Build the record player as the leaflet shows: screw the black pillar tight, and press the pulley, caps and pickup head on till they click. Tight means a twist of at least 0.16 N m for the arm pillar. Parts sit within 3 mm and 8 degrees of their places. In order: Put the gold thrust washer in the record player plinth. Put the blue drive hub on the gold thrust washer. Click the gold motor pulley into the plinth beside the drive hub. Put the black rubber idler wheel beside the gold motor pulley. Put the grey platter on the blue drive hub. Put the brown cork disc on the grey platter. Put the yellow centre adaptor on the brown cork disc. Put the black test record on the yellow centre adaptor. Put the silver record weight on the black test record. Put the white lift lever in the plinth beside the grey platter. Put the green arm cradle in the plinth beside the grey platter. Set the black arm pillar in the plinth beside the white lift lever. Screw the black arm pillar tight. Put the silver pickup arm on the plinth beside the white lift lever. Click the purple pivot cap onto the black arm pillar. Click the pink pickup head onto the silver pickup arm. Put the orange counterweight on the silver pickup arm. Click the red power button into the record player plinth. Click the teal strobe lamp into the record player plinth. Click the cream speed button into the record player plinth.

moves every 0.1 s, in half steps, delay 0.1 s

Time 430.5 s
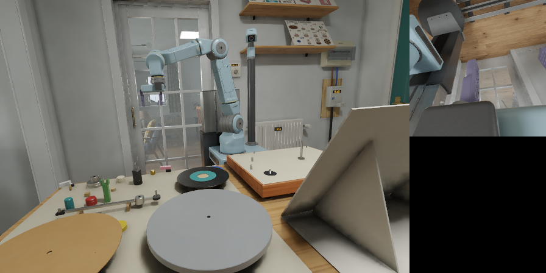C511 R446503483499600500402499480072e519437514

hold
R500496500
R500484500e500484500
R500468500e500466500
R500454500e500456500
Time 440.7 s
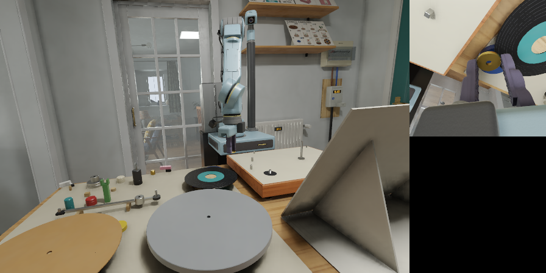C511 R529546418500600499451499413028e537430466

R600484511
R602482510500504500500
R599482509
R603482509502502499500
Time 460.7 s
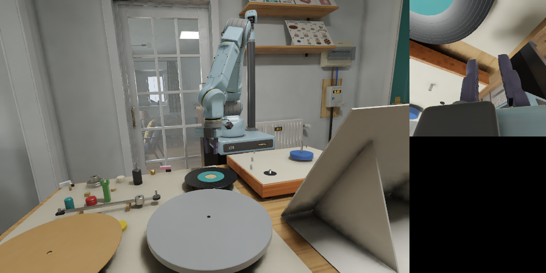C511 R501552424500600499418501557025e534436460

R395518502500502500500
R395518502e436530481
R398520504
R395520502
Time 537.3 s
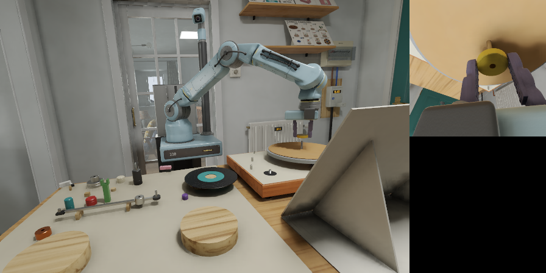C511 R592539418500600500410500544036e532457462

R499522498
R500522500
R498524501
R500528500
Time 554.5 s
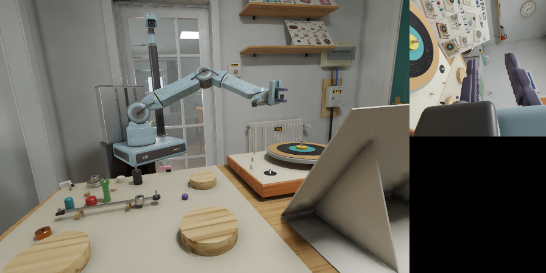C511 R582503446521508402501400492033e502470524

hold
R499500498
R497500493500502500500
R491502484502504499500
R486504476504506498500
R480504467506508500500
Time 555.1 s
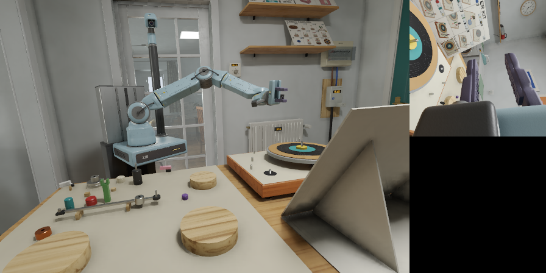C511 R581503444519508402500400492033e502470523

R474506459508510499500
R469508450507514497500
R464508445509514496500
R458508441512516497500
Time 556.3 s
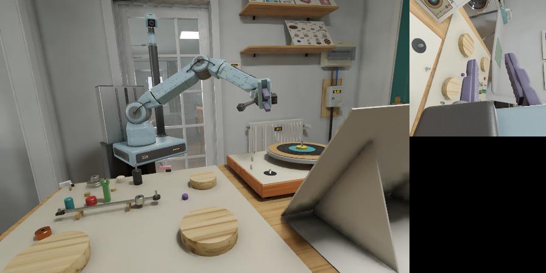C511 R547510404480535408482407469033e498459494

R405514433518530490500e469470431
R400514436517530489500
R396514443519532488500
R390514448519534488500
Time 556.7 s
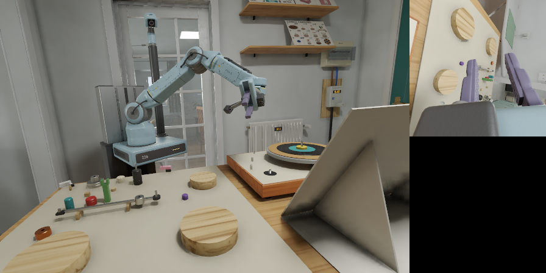C511 R526513390464548420466413463033e491453480

R389514451518534486500e454472437
R391514461518534486500e448470437
R386510465519534483500e445470441
R387510473517534484500e443470446
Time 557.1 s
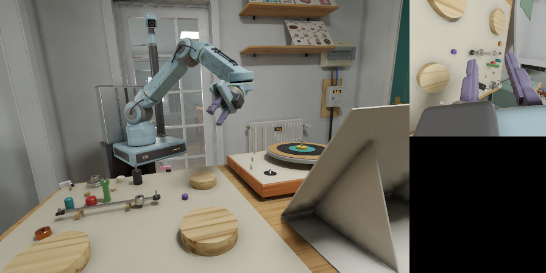C511 R505516381453561436450422462033e484448469

R389508479516536482500
R392508484516536482500
R392506491516536482500e435472458
R393504499514536481500e429472460
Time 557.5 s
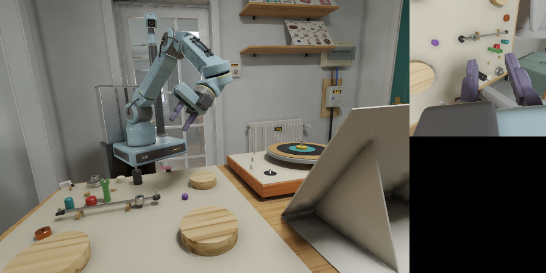C511 R478519376448576461430436470033e468440456

R395502502514538481500e431472468
R402502508514536481500e435476473
R406502513511536480500e432474478
R410498518511536480500e432476483
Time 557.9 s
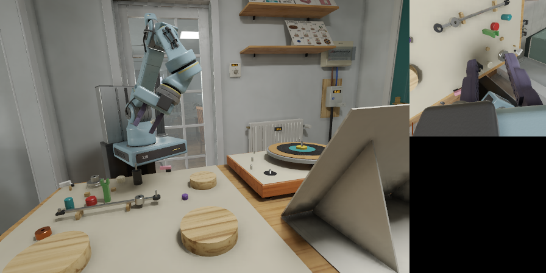C511 R455519377452586483415449486033e453435450

R415496520511534480500e432478487
R419496523509534481500e433478491
R426494526508534482500e438478496
R433492528508532482500e440480501
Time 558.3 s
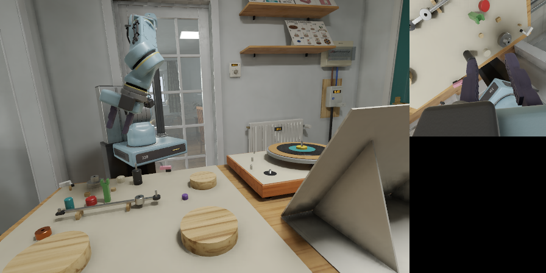C511 R437519382463593500407463506033e438429449

R438492528508530482500e441482505
R441490529508530482500e445482508
R447488529506530482500e448484511
R451490529505528485500e452484514
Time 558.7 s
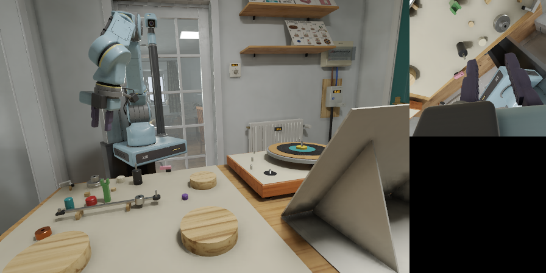C511 R425517387476596511407474524033e429426450

R453488528505528485500e455484517
R458488528503526486500e458486518
R465488525503524486500e461486521
R468488526503524486500e465488519
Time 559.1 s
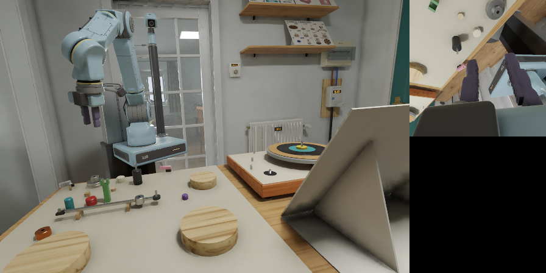C511 R415515394490598517411483542033e419423454

R471488525501522487500e469488519
R473490524502520488500e474490520
R476490521502518488500e477492518
R479490517500516489500e479492517
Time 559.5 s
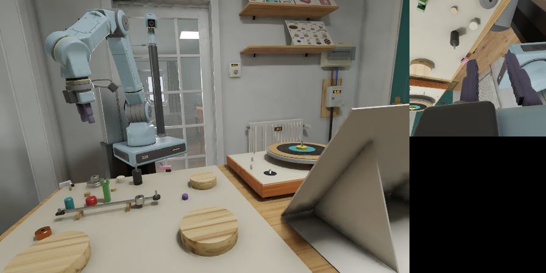C511 R408512400504598519419492558033e411420459

R484490518501514491500e481492517
R485492517501514491500
R486494514500512494500
R488494512500510494500
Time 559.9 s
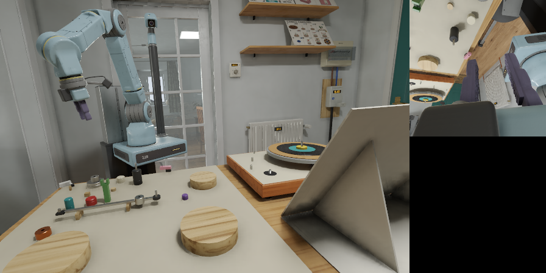C511 R404510404513597518426498567033e407418463

R491494510500508496500
R492496508500508496500
R494496507
R495496504499504498500
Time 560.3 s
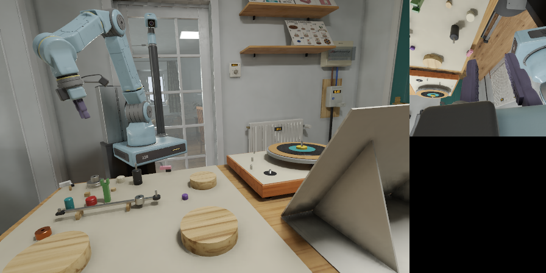C511 R402509406518597517430500571033e406418464

hold
hold
R500506500
R500528500502500499500e489506485
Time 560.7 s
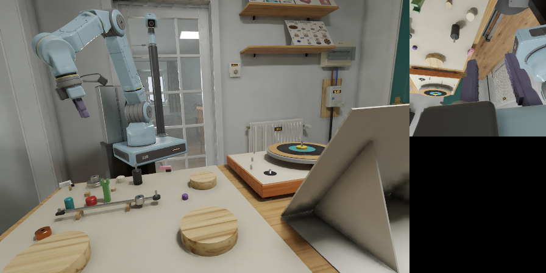C511 R402509406518597516431501572033e406417465

R500556500
R497582499
R500598500
R500604500
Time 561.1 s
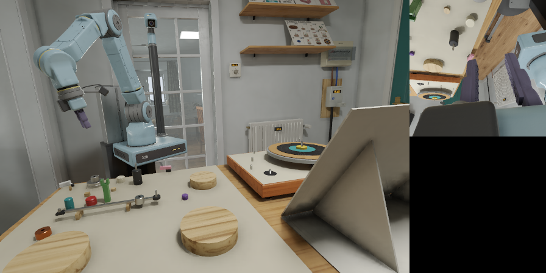C511 R402523406519597517431501572033e404422455

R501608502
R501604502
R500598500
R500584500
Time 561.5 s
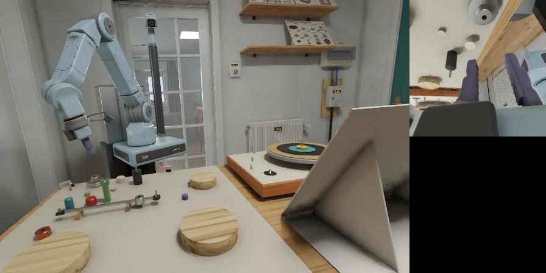C511 R402546406519597518431500572033e401432440

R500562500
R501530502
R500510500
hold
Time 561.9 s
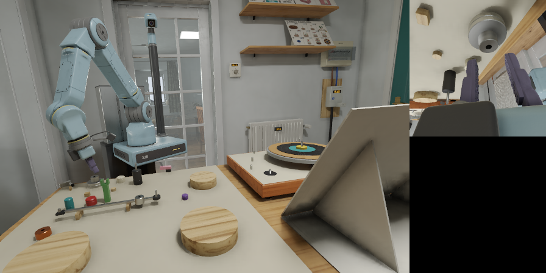C511 R402557406519597517431501572033e400437435

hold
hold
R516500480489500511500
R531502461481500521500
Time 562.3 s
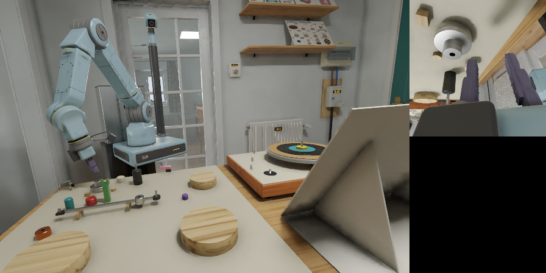C511 R402557405518597516431501572033e402436435

R540504455477500527500
R534502458478500524500
R522500474486500514500
hold
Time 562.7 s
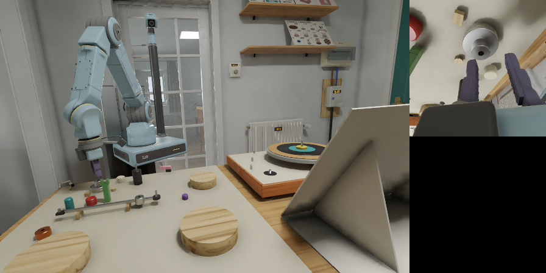C511 R409557397502600502431500572033e415436435

R499500498498500501500
hold
hold
R498510501
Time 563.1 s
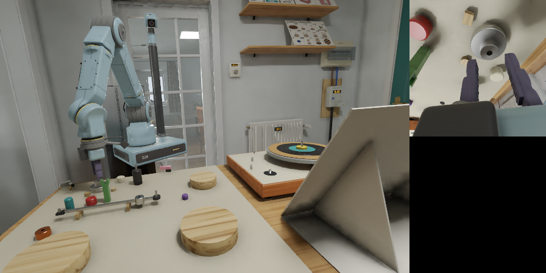C511 R410557396500600500431500572033e417436435

R498520501
R500528500
R500530500
R498526501
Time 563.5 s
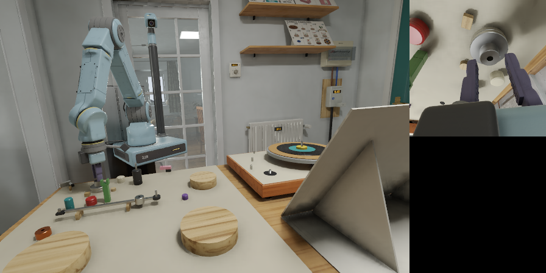C511 R410562396500600500431500572033e416439431

R496518502
hold
R499502503
hold
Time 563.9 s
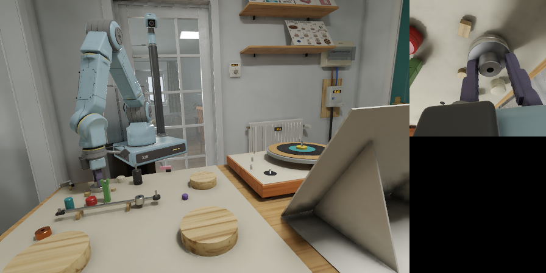C511 R410565396500600500431501572033e416441430

R500500500500500500467
hold
hold
hold
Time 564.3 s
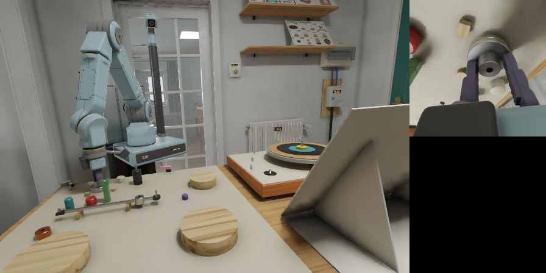C511 R409565396500600500431500572025e416441430

hold
hold
hold
hold
R500472500
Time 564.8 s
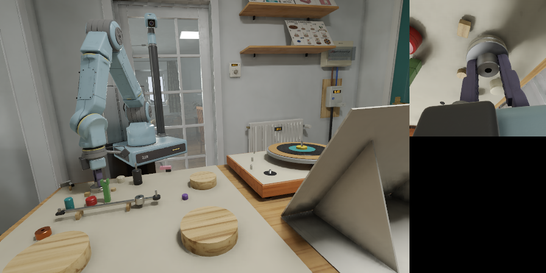C511 R409565396500600500431500572025e416441430

R504446500
R529434503
R559434506e537460552
R584440509
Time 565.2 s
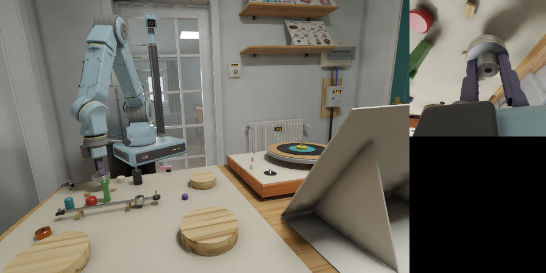C511 R416552397500600499431501572024e421433439

R593446509
R599458509500502500500
R602466510
R606476510
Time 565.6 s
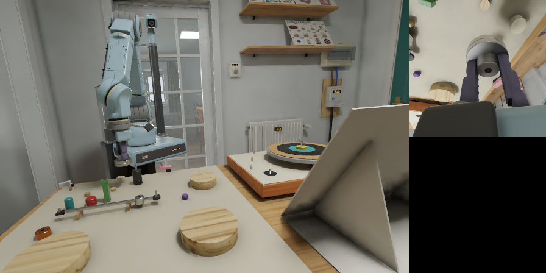C511 R437542399500600499432501573024e433428449

R609484511
R608490509502502499500
R609490511
R609490511
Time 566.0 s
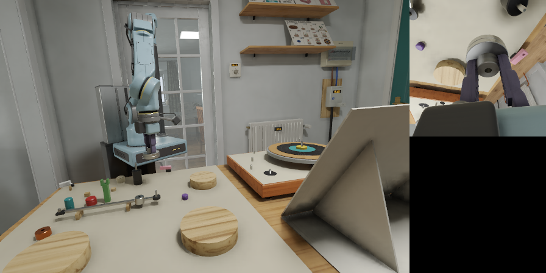C511 R461539401500600500432500574024e445429453

R606490510
R608492509500502500500
R610492510
R611490512
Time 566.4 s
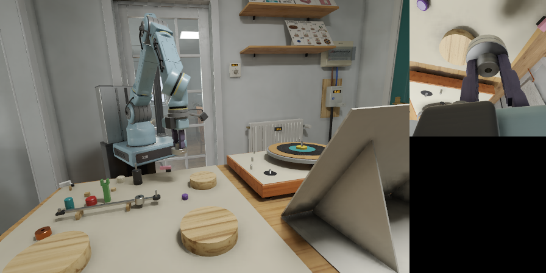C511 R485537403500600500433500574024e457433457

R607490512
R609492511499502498500e546528507
R608492509
R606490510
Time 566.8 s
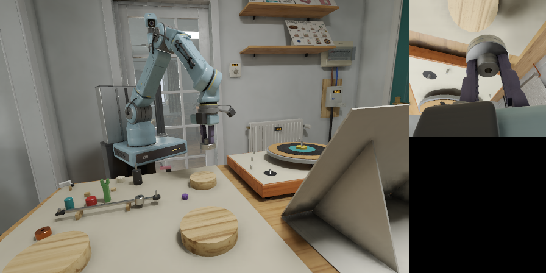C511 R508535406501600500434500575024e467439459

R610490510
R609492511500502500500
R606492510
R609492511
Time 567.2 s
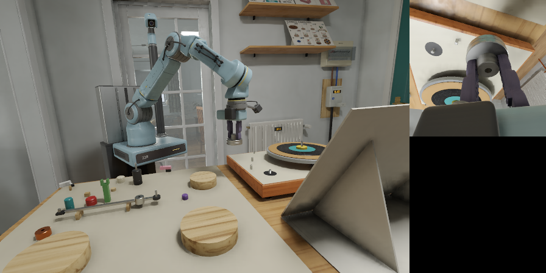C511 R532533408500600501435500576024e479449460

R602492510
R586492510
R566496507
R536498504
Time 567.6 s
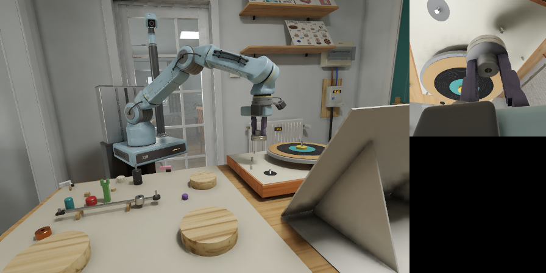C511 R551531410500600500435500576024e489462459

hold
R499498498
hold
R500500500500502500500 B501501500
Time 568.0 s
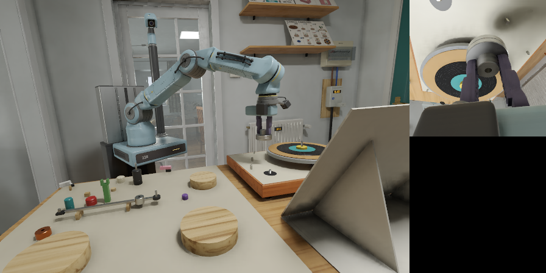C511 R552531410501600500434500576024e490463459

B504507500
B511519500
B519533500
B525544500
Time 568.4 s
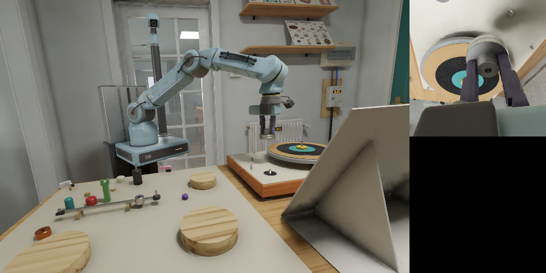C511 R560531412501600500435500576024e498463461

B528548501
B528547501
B526544500
B520535500
